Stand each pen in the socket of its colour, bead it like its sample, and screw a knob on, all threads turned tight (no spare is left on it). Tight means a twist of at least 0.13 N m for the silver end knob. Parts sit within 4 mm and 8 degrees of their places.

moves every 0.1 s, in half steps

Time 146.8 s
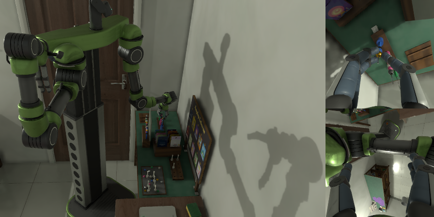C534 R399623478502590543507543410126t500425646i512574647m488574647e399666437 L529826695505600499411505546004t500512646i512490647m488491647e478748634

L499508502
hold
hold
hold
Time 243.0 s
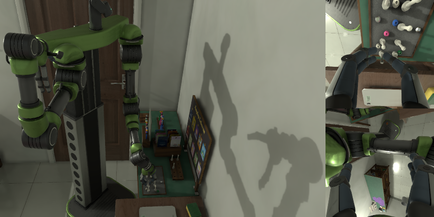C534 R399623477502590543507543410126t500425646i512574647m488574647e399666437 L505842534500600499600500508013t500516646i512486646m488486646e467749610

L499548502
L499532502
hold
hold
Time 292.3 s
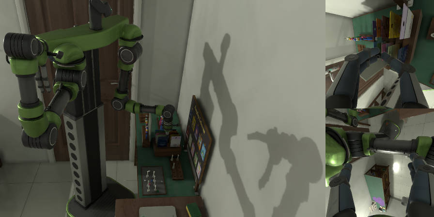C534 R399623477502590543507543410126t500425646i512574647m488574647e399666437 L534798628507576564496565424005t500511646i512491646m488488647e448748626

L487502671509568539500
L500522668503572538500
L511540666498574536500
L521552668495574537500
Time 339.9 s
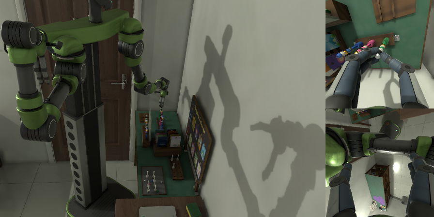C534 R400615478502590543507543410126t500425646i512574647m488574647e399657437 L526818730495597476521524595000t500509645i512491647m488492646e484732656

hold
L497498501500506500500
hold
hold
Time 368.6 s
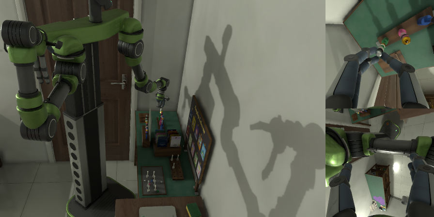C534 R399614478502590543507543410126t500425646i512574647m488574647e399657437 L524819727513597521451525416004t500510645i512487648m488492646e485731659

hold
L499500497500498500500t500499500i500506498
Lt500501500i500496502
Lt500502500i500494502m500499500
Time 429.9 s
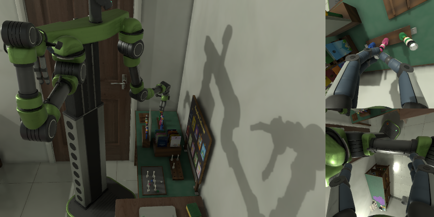C534 R399615478502590543507543410126t500425646i512574647m488574647e399657437 L528818713491597477534524591000t500507645i512493646m488489647e478738642

L497500501500490500500t500497499i500502499m500503499
L497500501500472500500t500501500i500501500m500500501
L494500499500440500500t500502500i500498500m500499500
L492500499498404499500t500503500i500497500m500497500
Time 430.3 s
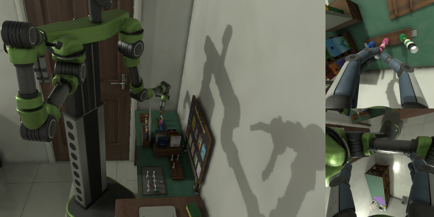C534 R399615478502590543507543410126t500425646i512574647m488574647e399657437 L527818713494597476522524594002t500509645i512492646m488487648e478738642

L489500500498374499500t500503500i500495500m500496499
L489500500500356500500t500507500i500492500m500493499
L489500500502348501500t500507500i500491501m500494499
L492500499502346501500i500495501m500498500
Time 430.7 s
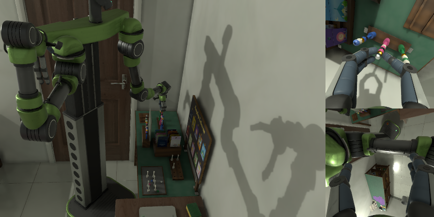C534 R400615478502590543507543410126t500425646i512574647m488574647e399657437 L526818712512597478455525586015t500515645i512485646m488481647e479738642

L492500499502346501500m500502500
L493500497500346500500
L493500495499346502500
L496500494499346502500
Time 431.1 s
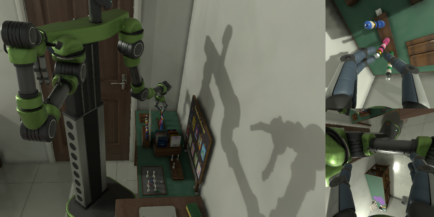C534 R399615478502590543507543410126t500425646i512574647m488574647e399657437 L526818711525597494406525524017t500517645i512483647m488483646e480737643

L499500493499348502500
L501500492499348502500
L501500492498348499500
L502500494498346499500
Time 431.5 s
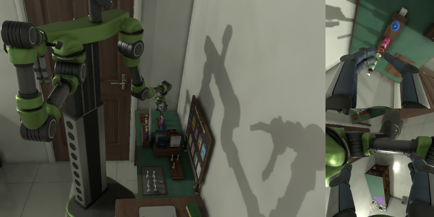C534 R400615478502590543507543410126t500425646i512574647m488574647e399657437 L526818710521597514419525447017t500517645i512483647m488483646e480737645

L504500495498346499500
L506500496497346501500
L507500499498346499500
L506500501498346499500
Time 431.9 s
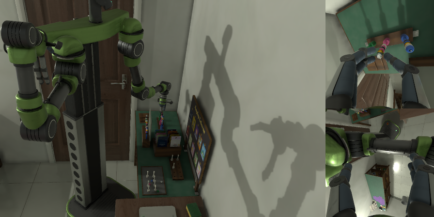C534 R399615478502590543507543410126t500425646i512574647m488574647e399657437 L527818710504597525485525404017t500517645i512483647m488483646e480737645

L506500501498346499500
L506500502498346499500
L505500504498346499500
L504500506499346497500
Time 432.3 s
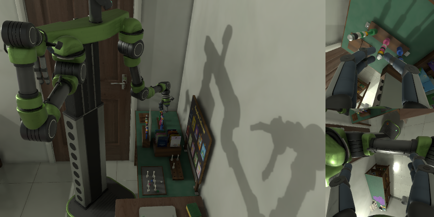C534 R400615478502590543507543410126t500425646i512574647m488574647e399657437 L528818710484597520561526425017t500517645i512483647m488483646e479737644

L503498508499346497500
L502498510501346498500
L502498510501348498500
L501500509501348498500
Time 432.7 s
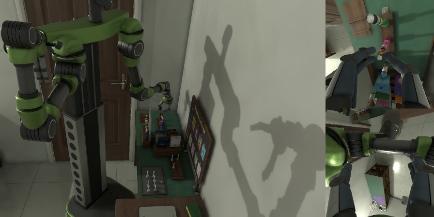C534 R399615478502590543507543410126t500425646i512574647m488574647e399657437 L528818711474597501597526495017t500517645i512483647m488483646e478737643

L501500509501362498500
L499500508501388498500
L499500506501424498500
L500500504501458498500
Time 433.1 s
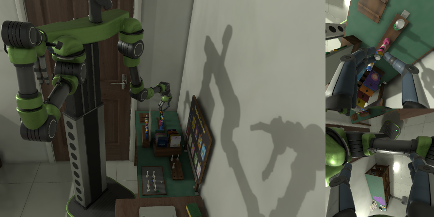C534 R400615478502590543507543410126t500425646i512574647m488574647e399657437 L528818712479597486580525555017t500517645i512483647m488483646e478738642

L499500502
hold
hold
hold
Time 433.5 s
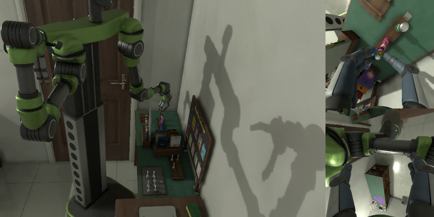C534 R399615478502590543507543410126t500425646i512574647m488574647e399657437 L528818712481597484575525561017t500517645i512483647m488483646e478738642

Lt500496500i500505499m500504500
Lt500495500i500506499m500505500
Lt500495500i500506500m500505500
Lt500495500i500505500m500505500
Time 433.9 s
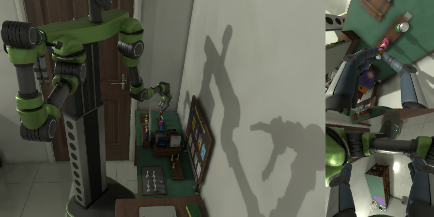C534 R399615478502590543507543410126t500425646i512574647m488574647e399657437 L528818712481597484575525561007t500513645i512488647m488488647e478738642

Lt500495500i500505500m500505500
Lt500497500i500505500m500505500
Lt500501500i500505500m500500499
Lt500496499i500502499m500503499
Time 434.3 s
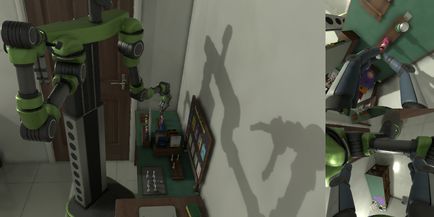C534 R399615478502590543507543410126t500425646i512574647m488574647e399657437 L528818712481597484575525561004t500512646i512492647m488489647e478738642

Lt500492497i500503498m500505498
Lt500490496i500504498m500506498
L499500502500502500500t500493497i500504498
L500500500500518500500i500505498m500507497
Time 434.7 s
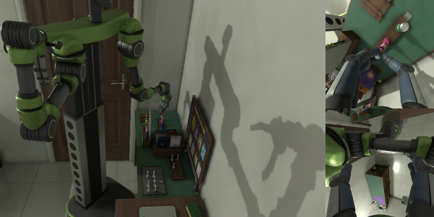C534 R399615478502590543507543410126t500425646i512574647m488574647e399657437 L528818712481597485575525561001t500509645i512492647m488489647e478738642

L501500498500540500500
L502500496500578500500
L501500494500612500500
L501500494500638500500t500493497
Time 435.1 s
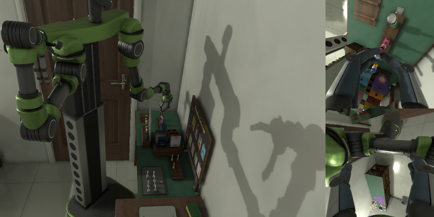C534 R400615478502590543507543410126t500425646i512574647m488574647e399657437 L528818711475597494594525525001t500509645i512493646m488490647e478738642

L499500493498648499500i500505498m500508497
L499500493498652499500t500492497
L497500492499654497500
L496498494499654497500
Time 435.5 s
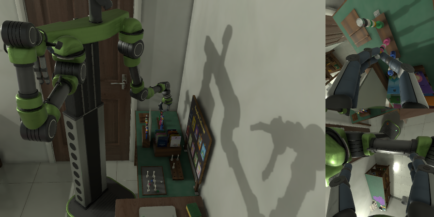C534 R399615478502590543507543410126t500425646i512574647m488574647e399657437 L528818710479597514582526448000t500509645i512493646m488490647e478737643

L493498495498654499500
L493498497498654499500
L492500499497654501500
L490500498497654501500
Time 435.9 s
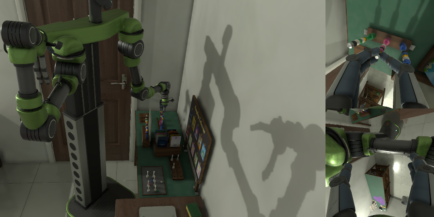C534 R399615478502590543507543410126t500425646i512574647m488574647e399657437 L527818710496597525516525405000t500509645i512493646m488490647e479737645

L489500500497654501500
L488500502497654501500
L489500504497652501500
L491500505499652502500
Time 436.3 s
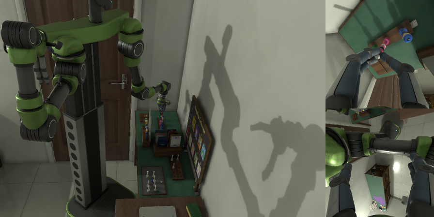C534 R399615478502590543507543410126t500425646i512574647m488574647e399657437 L526818710515597520440525424000t500508645i512493646m488490647e480737645

L495500507499654502500
L496500509499654502500
L496498509499654502500
L496498509499654502500
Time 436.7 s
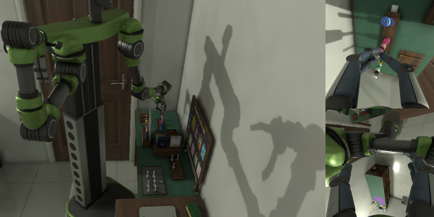C534 R400615478502590543507543410126t500425646i512574647m488574647e399657437 L526818711525597502403525493000t500508645i512494646m488490647e480737645

L498500510499654502500
L500500511500654500500
L502500510502654501500
L503500508502654501500
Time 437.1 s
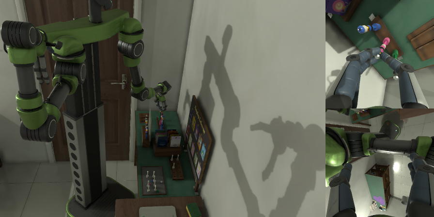C534 R399615478502590543507543410126t500425646i512574647m488574647e399657437 L526818712518597482430525567000t500508645i512494646m488490647e480737644

L506500507502654501500
L507500505502654501500
L507500505502648501500
L505498504503626499500
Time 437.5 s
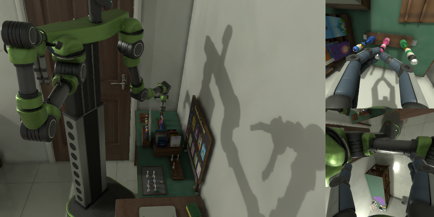C534 R400615478502590543507543410126t500425646i512574647m488574647e399657437 L527818712499597475501525597000t500508645i512494646m488490647e479738642

L503498503503596499500
L501498503501558498500
L499500502500530500500
hold
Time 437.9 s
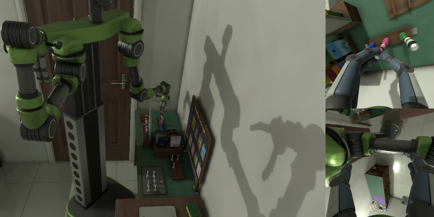C534 R399615478502590543507543410126t500425646i512574647m488574647e399657437 L528818713492597477533524591000t500508645i512494646m488490647e478738642

hold
hold
hold
hold
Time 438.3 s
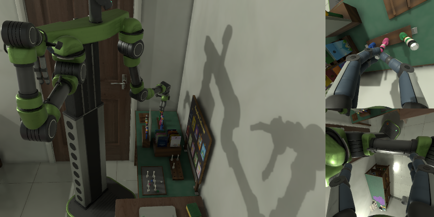C534 R400615478502590543507543410126t500425646i512574647m488574647e399657437 L528818713491597477534525591000t500508645i512494646m488490647e478738642

hold
Lt500492496
Lt500497498i500501499m500504498
Lt500506499i500493500m500497499
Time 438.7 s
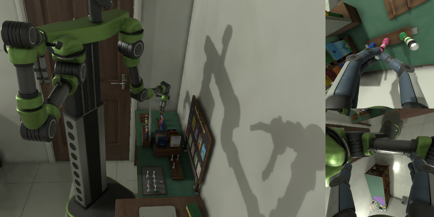C534 R400615478502590543507543410126t500425646i512574647m488574647e399657437 L528818713491597477534525591000t500509645i512493646m488489647e478738642

Lt500511501i500488501m500492500
Lt500511501i500488501m500491500
Li500489501m500492501
Lt500503500i500492500m500495500
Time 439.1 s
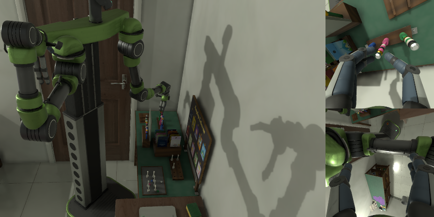C534 R399615478502590543507543410126t500425646i512574647m488574647e399657437 L528818713491597477534525591022t500520646i512480647m488480647e478738642

Li500498500m500499500
Li500501500m500501500
Li500503500
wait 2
L497502503501482498500m500501500
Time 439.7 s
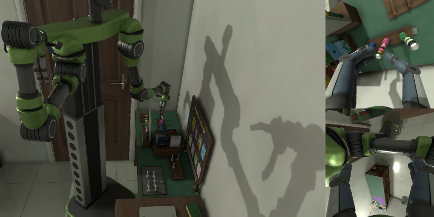C534 R400615478502590543507543410126t500425646i512574647m488574647e399657437 L528818713491597477534525591022t500520645i512481647m488481647e478738642

L496504505501458498500t500495499i500504499m500504499
L492504503501420498500t500499500i500501500m500501500
L490502502500386500500t500494498i500505498m500505498
L489500500500362500500t500501500i500499500m500500501
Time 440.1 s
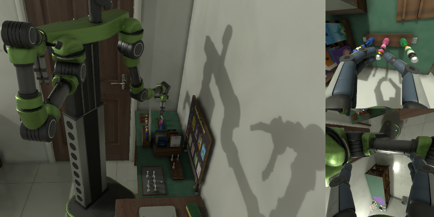C534 R399615478502590543507543410126t500425646i512574647m488574647e399657437 L527819712502597475493525597015t500516644i512484646m488484646e478738642

L489500500502352501500m500499501
L490500498502348501500i500498501m500498501
L492500499502346501500t500501501
L493500497502346501500
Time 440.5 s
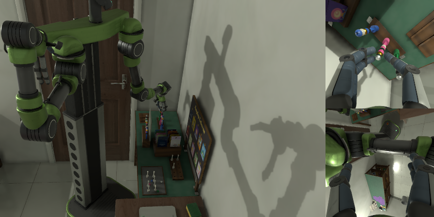C534 R400615478502590543507543410126t500425646i512574647m488574647e399657437 L526819712520597485424525560019t500519645i512482647m488482647e479737643

L493500495499346502500
L496500494499346502500
L498500495499346502500
L499500493499346502500
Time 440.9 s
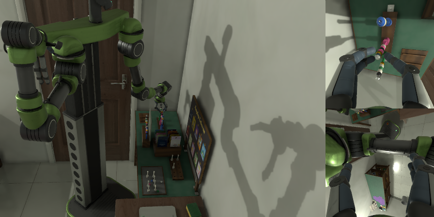C534 R399615478502590543507543410126t500425646i512574647m488574647e399657437 L526819711524597505404525484019t500519646i512482647m488482647e480737644

L501500494499346502500
L502498494500346500500
L504498495498348499500
L504500495498348499500
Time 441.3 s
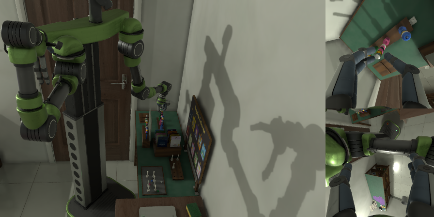C534 R400615478502590543507543410126t500425646i512574647m488574647e399657437 L527819710513597521447525419019t500519646i512482647m488482647e481736646

L505500498498346499500
L507500499498346499500
L506500501498346499500
L508500501498346499500
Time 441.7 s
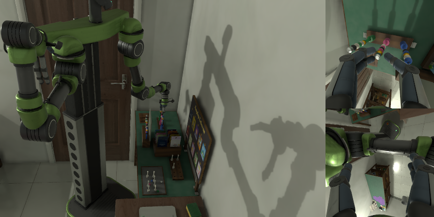C534 R399615478502590543507543410126t500425646i512574647m488574647e399657437 L528819710493597524525525406019t500519646i512482647m488482647e480737646

L507500505498346499500
L506500507499346497500
L503500508499346497500
L501500507499346497500
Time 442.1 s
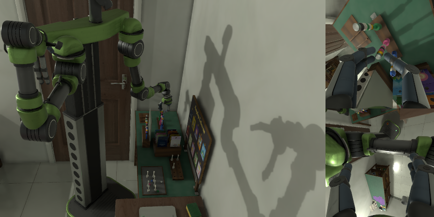C534 R399615478502590543507543410126t500425646i512574647m488574647e399657437 L528819711478597511586525456019t500519646i512482647m488482647e479737645

L501500507499346497500
L501498509501346498500
L500498511501352498500
L501500509501376498500
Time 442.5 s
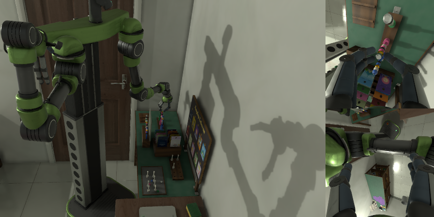C534 R399615478502590543507543410126t500425646i512574647m488574647e399657437 L528819712477597491591525533019t500519646i512482647m488482647e478738643

L499500506501404498500
L498500504501442498500
hold
hold
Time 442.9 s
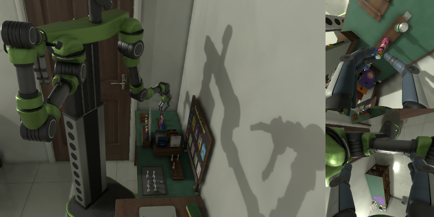C534 R399615478502590543507543410126t500425646i512574647m488574647e399657437 L528819712482597485576524561019t500519646i512482647m488482647e478738642

L499500502500496500500
hold
hold
hold
Lt500491500i500509500m500508500
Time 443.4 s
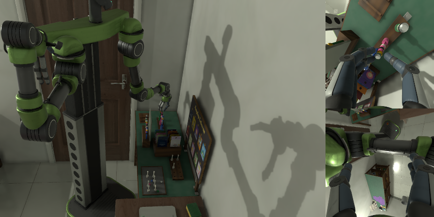C534 R400615478502590543507543410126t500425646i512574647m488574647e399657437 L528819712482597485575524562019t500519646i512482647m488482647e478738642

Li500510500m500510500
hold
hold
Lt500496499i500504499m500504499
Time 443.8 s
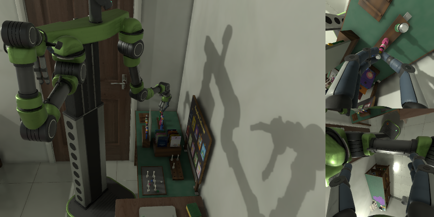C534 R399615478502590543507543410126t500425646i512574647m488574647e399657437 L528819712482597485575524562004t500511646i512490647m488490647e478738642

Lt500494499i500505499m500505498
Lt500492498i500506498m500506497
Lt500491497i500507498m500507496
Lt500491496i500507497m500508496
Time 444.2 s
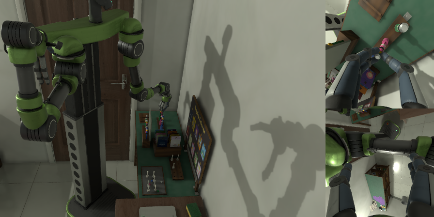C534 R400615478502590543507543410126t500425646i512574647m488574647e399657437 L528819712482597485575524562001t500509646i512491647m488491647e478738642

Lt500491495i500508496m500509496
hold
hold
hold
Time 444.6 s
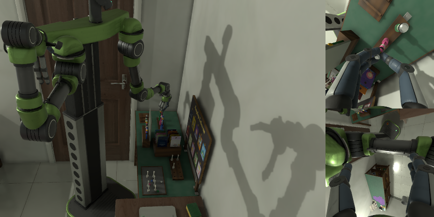C534 R399615478502590543507543410126t500425646i512574647m488574647e399657437 L528819712482597485575524562000t500508645i512493646m488491646e478738642

L500500500500518500500t500501501i500499501m500501500
L501500498500542500500t500502501i500498501
L500500496500580500500t500502501i500497501m500502500
L501500494500614500500t500500501i500498501m500504500
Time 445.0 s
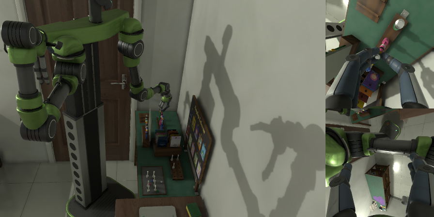C534 R400615478502590543507543410126t500425646i512574647m488574647e399657437 L528819712479597488585524547003t500511646i512491647m488491647e478738642

L501500492500638500500t500498500m500505499
L501500492500648500500t500496499i500501500m500505499
L499500493498652499500
L497500492498654499500
